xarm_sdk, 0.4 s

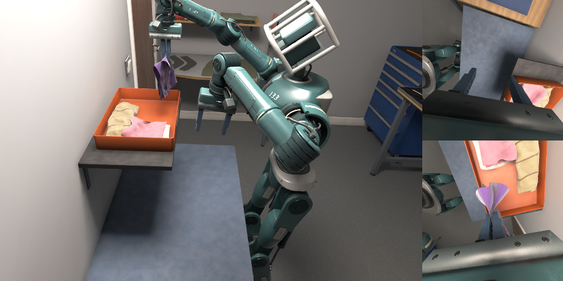R 521 -59 634, 0 1 -100, 100 0 0, 3. L 351 264 530, 15 0 -99, 99 1 15, 70. Base. Camera 389 1068 1028, -4 -83 -56, -100 1 6
right.set_servo_cartesian([520.8, -59.3, 633.8, 180.0, -0.4, 89.9])
right.set_gripper_position(25)
left.set_servo_cartesian([351.3, 264.0, 529.6, 171.5, -0.1, 90.7])
left.set_gripper_position(539)
base.move(0.0, 0.0, 0.0)

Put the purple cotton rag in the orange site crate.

right.set_servo_cartesian([527.3, -59.9, 613.9, 183.5, -0.5, 89.9])
right.set_gripper_position(12)
left.set_servo_cartesian([350.5, 263.0, 529.7, 171.4, -0.1, 90.7])
